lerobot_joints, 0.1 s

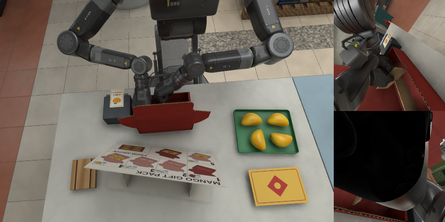R joints 46 51 -71 125 13 -81 81, 431 -194 48, 13 -1 -99, 98 -14 13, 0, tips 15 39 124, 24 51 125, 6 54 125, -10 43 55, -22 42 51. L joints 70 18 -88 105 52 -47 -7, 405 -119 94, 37 -9 -92, 6 100 -8, 0, tips 15 -41 124, 24 -54 125, 5 -54 124, -10 -43 56, -22 -42 51. Torso joints 311. Base. Camera 799 -111 894, -40 0 -92, 8 100 -3
{"right_j1.pos": 45.8, "right_j2.pos": 51.4, "right_j3.pos": -71.4, "right_j4.pos": 125.0, "right_j5.pos": 13.3, "right_j6.pos": -80.8, "right_j7.pos": 80.7, "right_grip.pos": 0, "right_thumb_x.pos": 14.9, "right_thumb_y.pos": 39.3, "right_thumb_z.pos": 124.0, "right_index_x.pos": 24.0, "right_index_y.pos": 51.1, "right_index_z.pos": 125.5, "right_middle_x.pos": 5.9, "right_middle_y.pos": 54.1, "right_middle_z.pos": 124.9, "right_ring_x.pos": -10.0, "right_ring_y.pos": 42.9, "right_ring_z.pos": 55.5, "right_little_x.pos": -21.9, "right_little_y.pos": 41.8, "right_little_z.pos": 50.6, "left_j1.pos": 70.3, "left_j2.pos": 17.8, "left_j3.pos": -88.1, "left_j4.pos": 104.9, "left_j5.pos": 51.7, "left_j6.pos": -47.2, "left_j7.pos": -6.7, "left_grip.pos": 0, "left_thumb_x.pos": 15.5, "left_thumb_y.pos": -40.5, "left_thumb_z.pos": 124.3, "left_index_x.pos": 24.5, "left_index_y.pos": -53.6, "left_index_z.pos": 125.4, "left_middle_x.pos": 5.4, "left_middle_y.pos": -53.8, "left_middle_z.pos": 124.4, "left_ring_x.pos": -10.3, "left_ring_y.pos": -42.8, "left_ring_z.pos": 55.9, "left_little_x.pos": -22.2, "left_little_y.pos": -42.3, "left_little_z.pos": 50.8, "t1.pos": 311.0, "forward.pos": 0.0, "left.pos": 0.0, "turn_left.pos": 0.0}

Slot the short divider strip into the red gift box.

{"right_j1.pos": 45.7, "right_j2.pos": 51.5, "right_j3.pos": -71.4, "right_j4.pos": 125.0, "right_j5.pos": 13.3, "right_j6.pos": -80.7, "right_j7.pos": 80.8, "right_grip.pos": 0, "right_thumb_x.pos": 17.9, "right_thumb_y.pos": 53.4, "right_thumb_z.pos": 119.0, "right_index_x.pos": 21.4, "right_index_y.pos": 42.4, "right_index_z.pos": 121.8, "right_middle_x.pos": 5.6, "right_middle_y.pos": 48.9, "right_middle_z.pos": 122.7, "right_ring_x.pos": -10.1, "right_ring_y.pos": 43.2, "right_ring_z.pos": 55.1, "right_little_x.pos": -21.1, "right_little_y.pos": 41.0, "right_little_z.pos": 51.4, "left_j1.pos": 69.8, "left_j2.pos": 17.8, "left_j3.pos": -88.3, "left_j4.pos": 104.6, "left_j5.pos": 51.1, "left_j6.pos": -46.8, "left_j7.pos": -6.8, "left_grip.pos": 0, "left_thumb_x.pos": 17.4, "left_thumb_y.pos": -53.8, "left_thumb_z.pos": 119.4, "left_index_x.pos": 22.2, "left_index_y.pos": -47.3, "left_index_z.pos": 123.5, "left_middle_x.pos": 5.2, "left_middle_y.pos": -47.9, "left_middle_z.pos": 121.3, "left_ring_x.pos": -10.7, "left_ring_y.pos": -42.3, "left_ring_z.pos": 55.7, "left_little_x.pos": -21.8, "left_little_y.pos": -42.3, "left_little_z.pos": 50.7, "t1.pos": 311.0, "forward.pos": 0.0, "left.pos": 0.1, "turn_left.pos": 0.0}
